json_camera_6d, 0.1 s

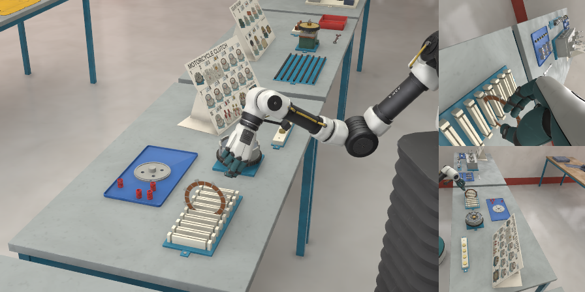R 32 69 1773, -46 67 58, -9 62 -78, 16, tips 15 31 124, 24 62 125, 7 63 126, -10 41 66, -21 39 59. Base. Camera 1054, 1 -88 -47
{"arm": {"position": [0.032, 0.069, 1.773], "rotation": [0.882, 0.414, 0.225, -0.090, 0.616, -0.782], "gripper": 0.016, "thumb": [0.015, 0.031, 0.124], "index": [0.024, 0.062, 0.125], "middle": [0.007, 0.063, 0.126], "ring": [-0.010, 0.041, 0.066], "little": [-0.021, 0.039, 0.059]}, "base": [0.000, 0.000, 0.000]}

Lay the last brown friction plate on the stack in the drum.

{"arm": {"position": [0.003, 0.082, 1.742], "rotation": [0.888, 0.460, 0.025, -0.237, 0.503, -0.831], "gripper": 0.016, "thumb": [0.015, 0.031, 0.125], "index": [0.024, 0.062, 0.126], "middle": [0.007, 0.063, 0.126], "ring": [-0.010, 0.041, 0.066], "little": [-0.021, 0.039, 0.060]}, "base": [0.000, 0.000, 0.000]}
